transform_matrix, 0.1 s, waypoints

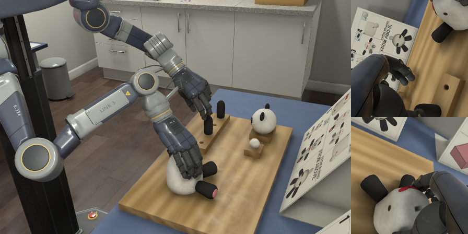R 533 -47 102, -5 9 -100, 95 -30 -7, 77, tips 17 5 125, 21 98 125, 4 97 125, -12 91 122, -28 92 108. L 494 158 147, 25 26 -93, -85 52 -8, 49, tips 15 -14 125, 24 -78 125, 7 -79 126, -10 -40 66, -22 -40 59. Base. Camera 861 -716 654, -40 78 -48, 90 44 -4
right matrix: 0.309 0.950 -0.045 0.533 0.949 -0.305 0.086 -0.047 0.068 -0.070 -0.995 0.102; gripper: 0.077; thumb: 0.017 0.005 0.125; index: 0.021 0.098 0.125; middle: 0.004 0.097 0.125; ring: -0.012 0.091 0.122; little: -0.028 0.092 0.108
left matrix: -0.465 -0.848 0.254 0.494 -0.810 0.524 0.264 0.158 -0.357 -0.083 -0.930 0.147; gripper: 0.049; thumb: 0.015 -0.014 0.125; index: 0.024 -0.078 0.125; middle: 0.007 -0.079 0.126; ring: -0.010 -0.040 0.066; little: -0.022 -0.040 0.059
base: 0.000 0.000 0.000

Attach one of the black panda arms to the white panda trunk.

right matrix: 0.339 0.940 -0.044 0.532 0.938 -0.335 0.087 -0.047 0.067 -0.071 -0.995 0.094; gripper: 0.063; thumb: 0.016 0.034 0.122; index: 0.020 0.082 0.127; middle: 0.005 0.084 0.125
left matrix: -0.535 -0.775 0.336 0.492 -0.660 0.632 0.406 0.176 -0.527 -0.005 -0.850 0.134; ring: -0.010 -0.040 0.065; little: -0.021 -0.040 0.059
base: 0.000 0.000 -0.001
